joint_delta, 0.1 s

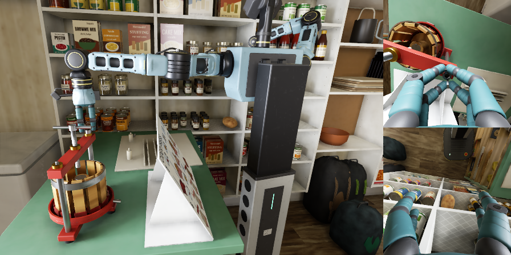R joints -20 146 35 122 -43 67 139, 375 -166 358, 0 0 -100, 0 100 0, 112, tips 19 -66 131, 19 66 131, -19 66 131, -19 -66 131. L joints 90 137 -87 60 -92 93 -71, -71 748 256, 0 0 -100, 99 10 0, 0, tips 19 5 131, 19 -10 131, -19 -6 131, -19 10 131. Torso joints 875. Base. Camera -882 658 507, 90 -32 -31, -32 -95 3

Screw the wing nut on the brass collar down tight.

R501500500500500500500500 L500500500499500501494505t500504500i500496500m500496500r500503500 B500500500
